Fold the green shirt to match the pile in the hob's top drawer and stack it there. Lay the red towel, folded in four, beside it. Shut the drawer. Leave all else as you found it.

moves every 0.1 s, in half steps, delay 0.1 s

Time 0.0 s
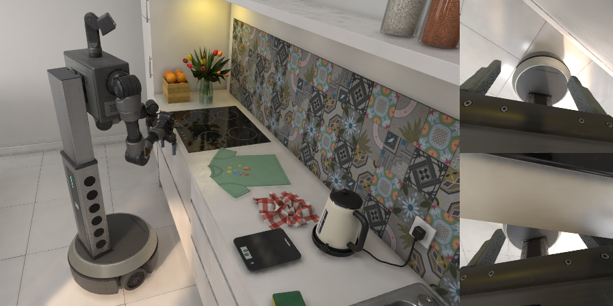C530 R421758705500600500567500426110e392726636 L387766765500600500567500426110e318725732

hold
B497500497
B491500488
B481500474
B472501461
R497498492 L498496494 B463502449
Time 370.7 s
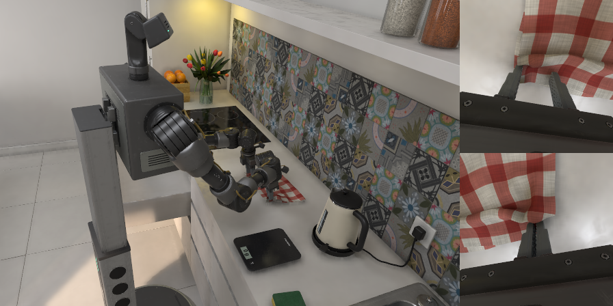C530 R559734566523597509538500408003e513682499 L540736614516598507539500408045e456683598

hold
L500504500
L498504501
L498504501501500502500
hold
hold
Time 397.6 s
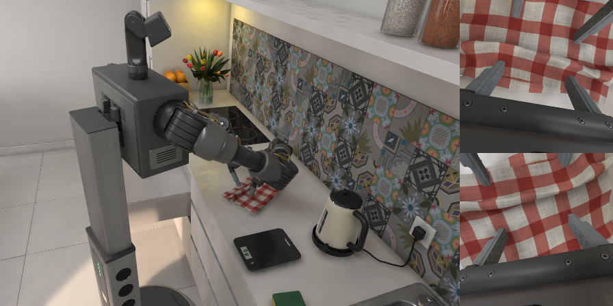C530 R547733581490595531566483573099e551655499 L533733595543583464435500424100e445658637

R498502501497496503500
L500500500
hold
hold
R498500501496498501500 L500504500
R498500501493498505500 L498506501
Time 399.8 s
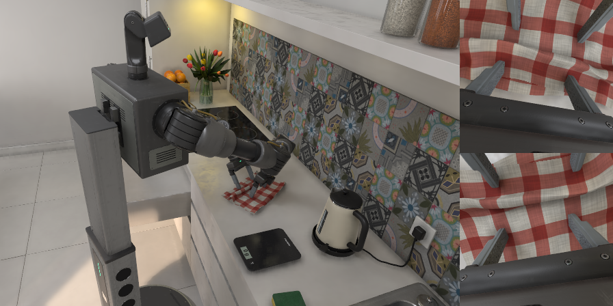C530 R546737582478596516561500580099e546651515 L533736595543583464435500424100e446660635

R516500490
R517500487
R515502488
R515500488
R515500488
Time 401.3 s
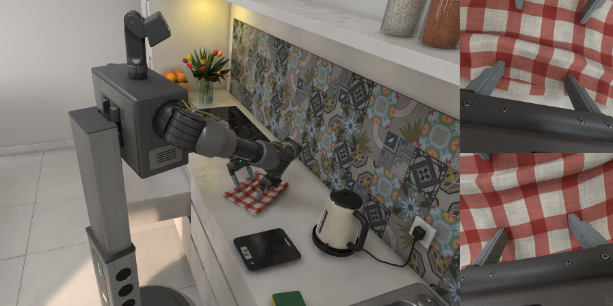C530 R553737576478596517561500580099e549649512 L533736595543583464435500424100e446660635

R512500491500502500500 L498508501
R509488495 L498496501
R504474494 L496480500503500501500
R501460485 L492466495506500504500
R493456470 L483458487507500508500
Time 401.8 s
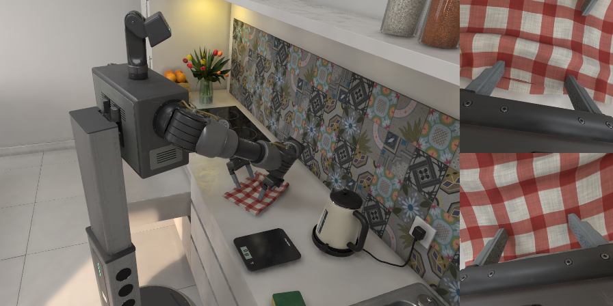C530 R555734575478596517561500579099e550648510 L533734595542583464435500424100e446660635

R489464453e530486436 L471464474509500512500
R483478442502500499460e531482429 L462476465511500513460e510484505
R478488436500500500460e527488428 L457486458511500513460
R476494436501500502460e518496427 L454494457511500513460
R478498436498504501464e516494432 L452500458512502515464
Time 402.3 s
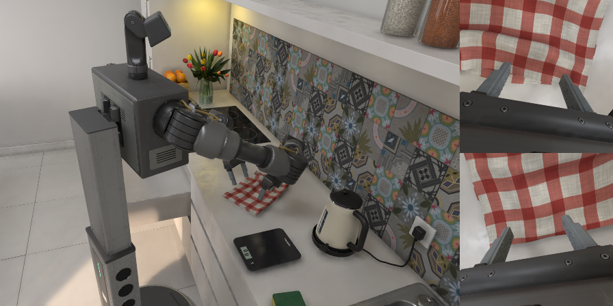C530 R551727562479596517561499579074e557645495 L525728588534590472436501423074e447656637

R478500436497506499500e514492435 L452504458513502517500
R480504439497508497500e510494441 L456508463512502515500
R482506447497506499500e503502445 L462510467511502513500
R487506458497506499500 L469512473509502512500
R491506471 L478510480505502509500
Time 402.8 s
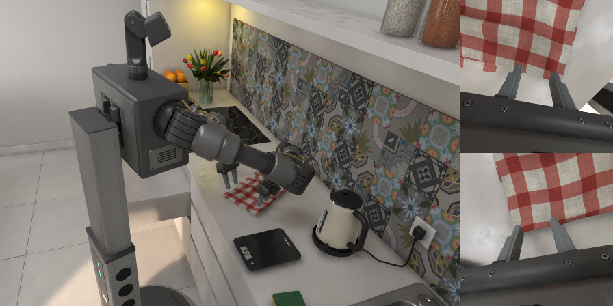C530 R547728548481597517565500576045e560644480 L514729579523595480434501424045e451656633

R494504485 L488506492
hold
R498500501
hold
hold
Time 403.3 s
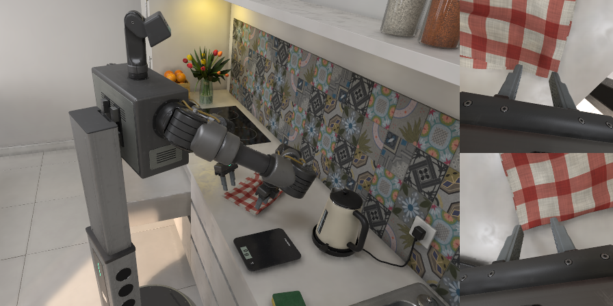C530 R546729545482597516566500575045e560645476 L512730577521596482434500425045e453657631

R496502506 L502502495503502501500
R491504510500498500500 L507504491
R487510516500496500500 L512508487503504501500
R485514518500494500500 L512512487503504501500
R487522516500494500500 L510518488503506503500
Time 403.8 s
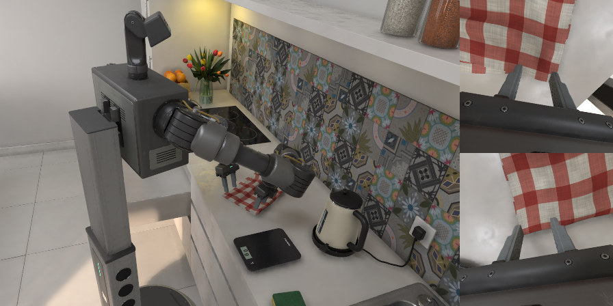C530 R544730547481597516565500576045e559646478 L514731576520597483433500426045e455656629

R492526512500494500500 L507520491503506503500
R495528504 L505522496
R498526501 L501520497
R498522501 L500518500
R500514500 L498512501
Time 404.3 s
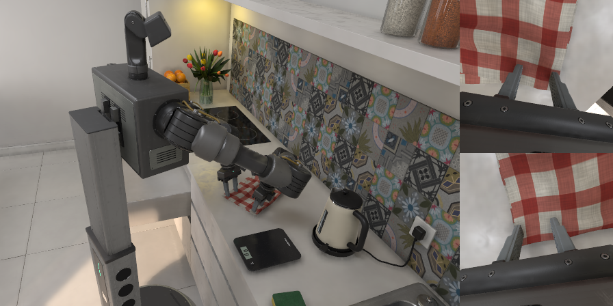C530 R542736549481597515562500578045e557649481 L515736574517597484430500428045e457657624

R500508500
L498504501
hold
hold
R499506498 L500506500499502503500
R499508498499500498492 L501510502499502503492
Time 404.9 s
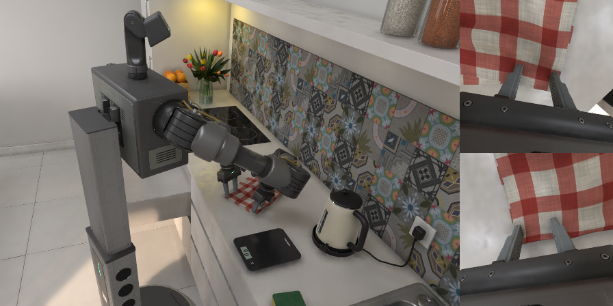C530 R542737549481597515562500578045e557650482 L515737574518597484430501428045e457658624

R499510498
hold
hold
R503510501500500500495 L499510503500500500495
hold
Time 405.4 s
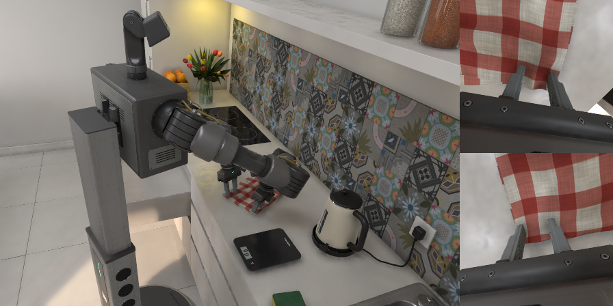C530 R542737549481597515562500578033e557650482 L515737574517597483430500429033e458658624

R503510501502500499493 L499510503500500500494
hold
R502510499500500500495 L501510502501500502494
hold
R502510499500500500493 L501510502501500502493
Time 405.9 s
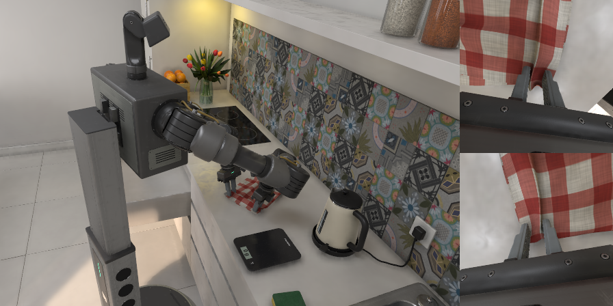C530 R542737549481597515562500578022e557650482 L515737574517597483430500429022e457658624

hold
R502510499500500500494 L499510503500500500494
hold
R502510499500500500494 L499510503498500501496
hold
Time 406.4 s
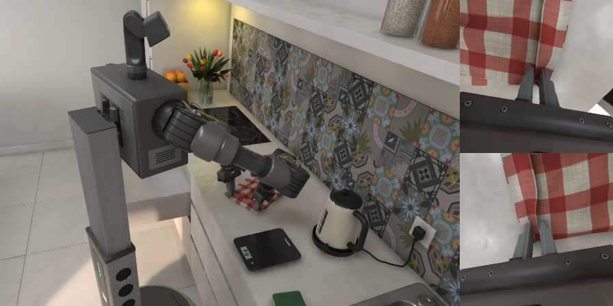C530 R542737549481597515562500578010e557650482 L515737574517597483430500429007e457658624

R502510499500500500495
R502510499500500500495
hold
L498510501501500502500
hold
hold
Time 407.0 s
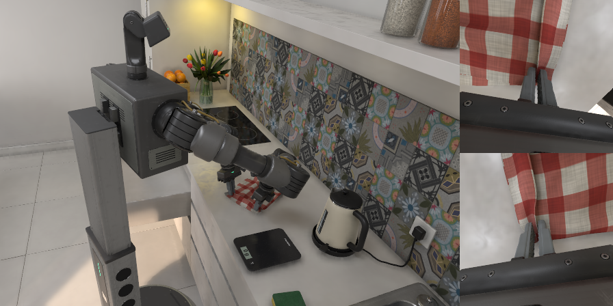C530 R542737549481597515562500578008e557650482 L515737574517597483430500429006e457658624

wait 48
R501496502505502496500 L500496504505498496500
R502482506512506491500 L499482509509496490500
R502462512520508486500 L500462513516494481490
R501444519526510484500 L500444517520494478500
R499434522526508484500 L497436520520498478500
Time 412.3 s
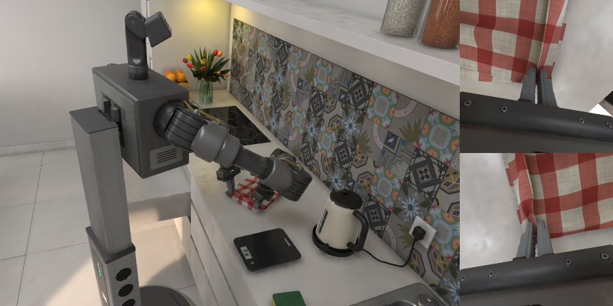C530 R543734551487597522564492576005e557650477 L515734576523597489432508427006e456658626

R499434522522506483500 L498434524518502480500e510456528
R501434525520504484490 L501436527516504481500e520434531
R502436529518504485500 L507436531516504481500e525418533
R503436531519504487500 L506438534515504482500e521420528
R501434532518504485500 L506434534515506484500e520422525
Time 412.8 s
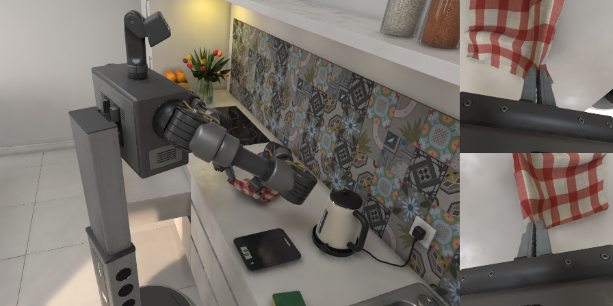C530 R543718556501592540565469569003e559646470 L516718582540592503435531431004e458646633

R498436529518502485500 L504434535517506483500e518424521
R498436530518502485500 L505434537517506483500e517420517
R498436530518504485500 L503436537515504482500e512418515
R497436531518504485500 L502438535513504484500e511418517
R494438530516504486500 L501438536513506484500e502428516
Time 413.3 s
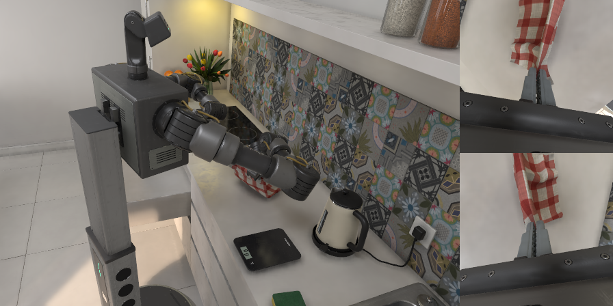C530 R543702563513584553562451562003e561643471 L517702590554584512438549439004e462626639

R492438531513506489500 L498438535512506487500e496438518
R492438531511506490500 L496436536510506488500e492428518
R491438533510506488500 L494440536508506488500e486426520
R488438532510504488500e511452560 L495440538508506488500e479438523
R486438533511504490500e512430566 L494440536511506490500
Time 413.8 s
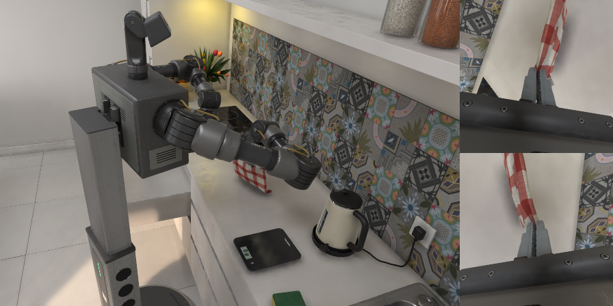C530 R541687571524575561559439553003e563637479 L516687599564575516441561447004e461609643

R486438533509504490500e510408573 L493438539510506488500
R486442533508506488500e507400583 L492440537510506488500
R486444533508506488500e499402584 L492444537508506488500
R488450530509504490500e492408571 L491450533507506491500
R489460523506504493500e489424562 L493462526505504492500
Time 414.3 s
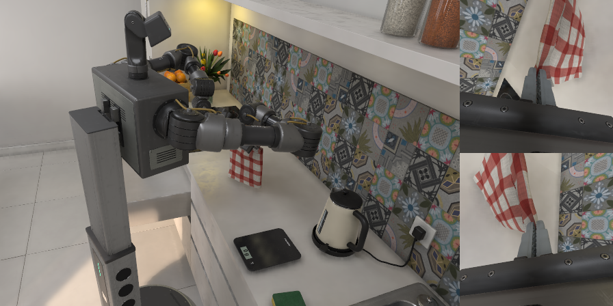C530 R538672579533567566555429545003e565617497 L515672607571568519445570455004e453599650

R493472515504502494500e487440545 L495472517506502493500
R496484508 L499484509
hold
hold
hold
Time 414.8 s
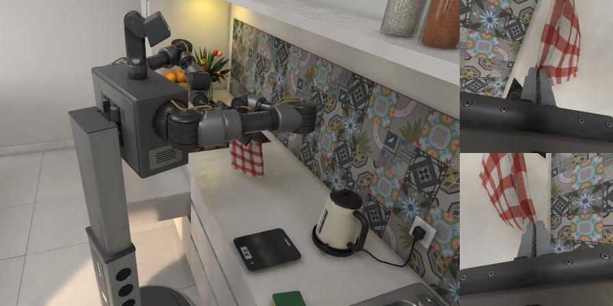C530 R536666582537564568552426542003e563605506 L513666612574564520447574459004e448596653

hold
hold
hold
hold
R500500500 L500498500
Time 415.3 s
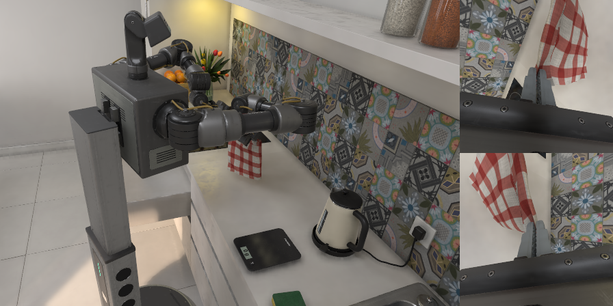C530 R536666582537564568552426542003e563605506 L514666612574564520447574459004e448596653

R498500501
hold
L498500501
hold
hold
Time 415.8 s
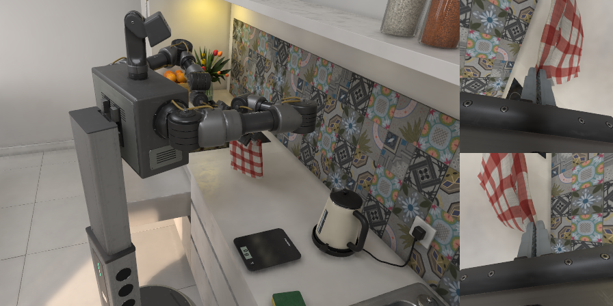C530 R536666583537564568552426542003e562605506 L514666612574564520447574459004e448595654

hold
hold
hold
hold
hold
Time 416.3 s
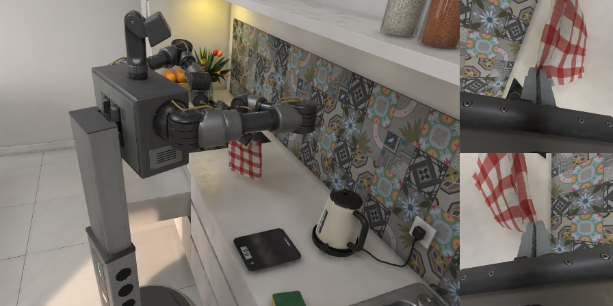C530 R536666583536564568552426542003e562605506 L514666612574564520447574459004e448595654

hold
hold
hold
hold
hold
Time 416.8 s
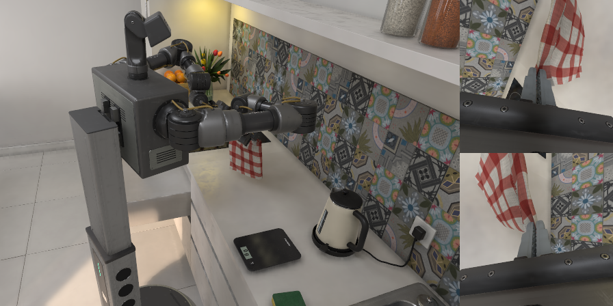C530 R536666583537564568552426542003e562605506 L513666612574564520447574459004e448595654

hold
B498500501
B492500502
B482500505
B473500507
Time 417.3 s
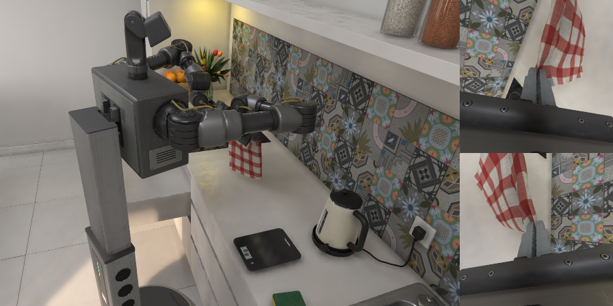C530 R536667582536564568552426542003e561605506 L513667612574564520447574459004e447595653

R491494493502502499500 B464500510
B455499512
B447499515
B441499516
B436499516
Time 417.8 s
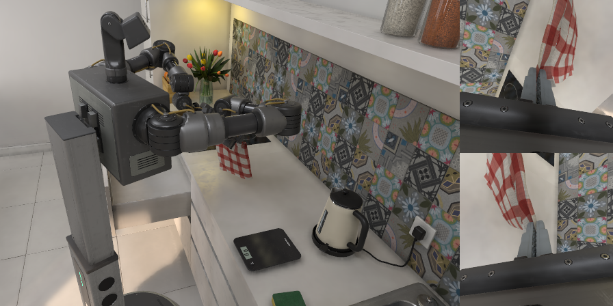C530 R517666574534564569551426543003e546604500 L493667603573564523449574457004e426596641

B432499518
B428499519
B426499520
R497498499 B426499520
B427499520
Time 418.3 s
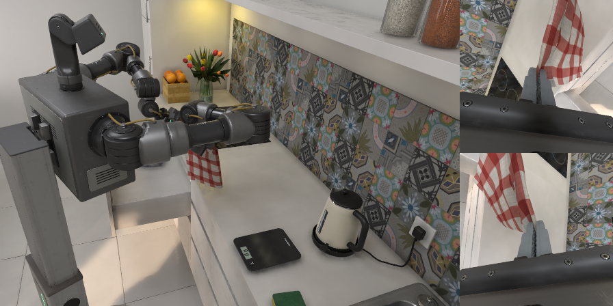C530 R486666558530564571548426546003e520604485 L460666584572564527452574453004e391596619

B429499519
R502500499 B434499518
R504502500 B438499517
B443499516
B451499513
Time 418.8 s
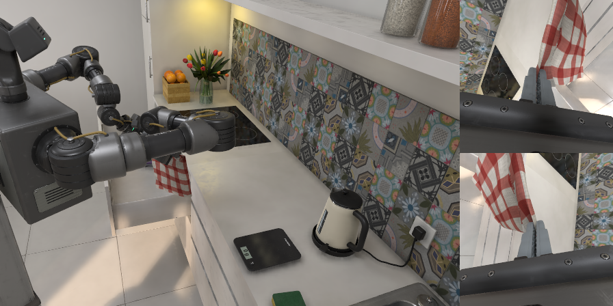C530 R455666539525563573545426549003e494604469 L428666564570564532455574450004e357596594

B459499511
B468500508
B476500505
B486500503
B495500503
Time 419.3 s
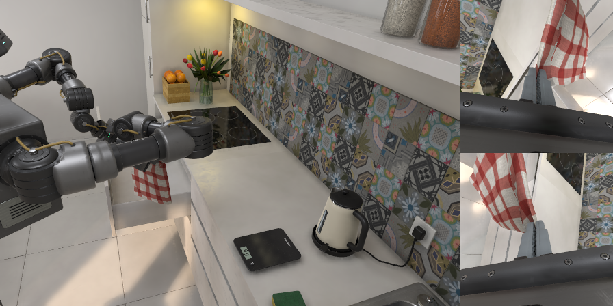C530 R439666528522563574543425551003e480604459 L410666552569564535457574449004e339595579

B500500507
B501500517
B500500528
R494498502 L494498500499500498500 B500500537
B500500546
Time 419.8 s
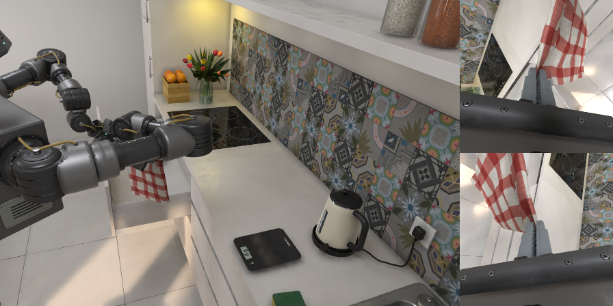C530 R435667532519564575541426553003e479605465 L406667554567564538459574447004e332595578

R494498500499498498500 L494498500 B500500555
B500500563
B500500569
B500500574
R498498501 L497500499 B500500579
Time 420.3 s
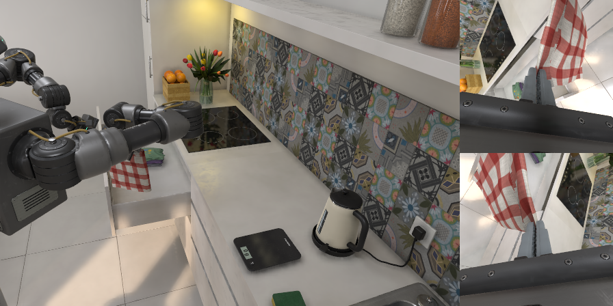C530 R413666549503564577529426560003e470605492 L380666565558564550471574440004e302596574

B500500582
B500500585
B500500587
B500500585
B500500584
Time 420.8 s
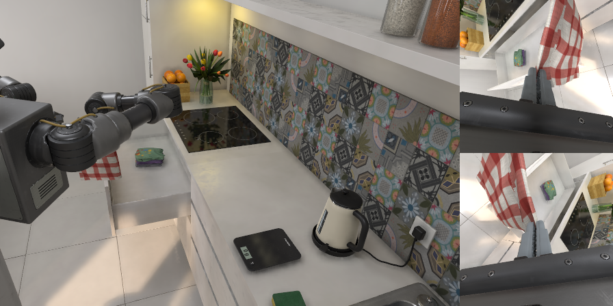C530 R377666566481564575510426566003e448605528 L341666572541564565490574434004e264596558

B500500581
L499498498 B500500577
B500500572
R501500497 B500500565
B500500557
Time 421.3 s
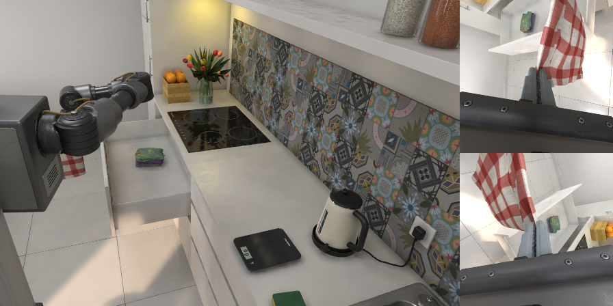C530 R339666572460564566491426566003e418605555 L302666567521564574509574434004e232596532

L504500500 B500500550
B500500541
R504500500 B500500531
B500500521
B500500511
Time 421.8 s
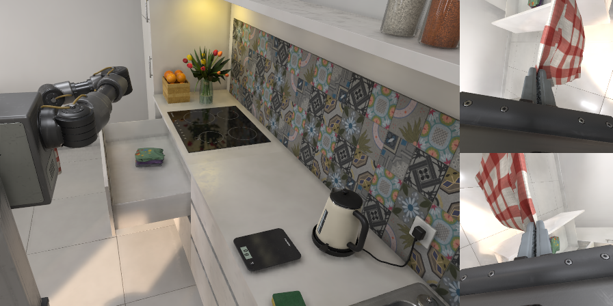C530 R316666570450564559480426564003e397605567 L281666559509564577520574436004e218596513

R504498500 L504498500 B501500504
B505500500
L503500501 B510500499
B516500499
B521500499
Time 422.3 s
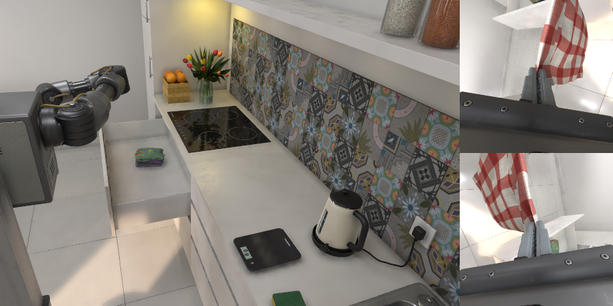C530 R314666571449563558479425563003e394605570 L279666559507564577521574437004e217596513

B527500500
R499502503 B532500500
B536500500
B541500499
B546500499
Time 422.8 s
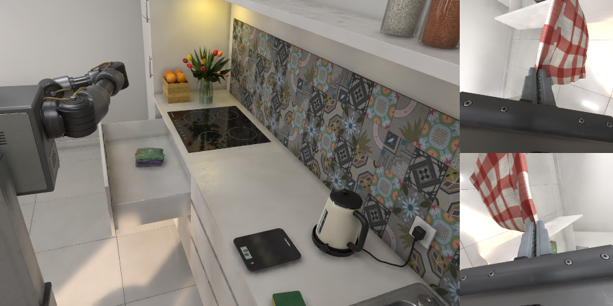C530 R310666585449564558479426563003e390605584 L274666573507564577521574436004e212596526

B550500499
B554500499
B557500499
B561500500
B564500500
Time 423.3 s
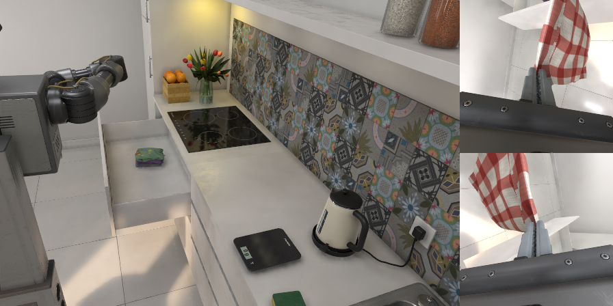C530 R302666610449564558479426563003e383605608 L267666599507564577521574436004e205596552

B567500499
B569500499
B571500499
B573500499
B575500499
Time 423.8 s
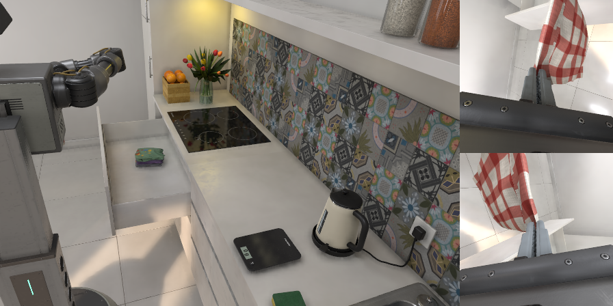C530 R292666643449564558479426564003e372605641 L256666632508564577521574436004e194596585

B575500499
B575500499
B576500499
B575500499
B576500499
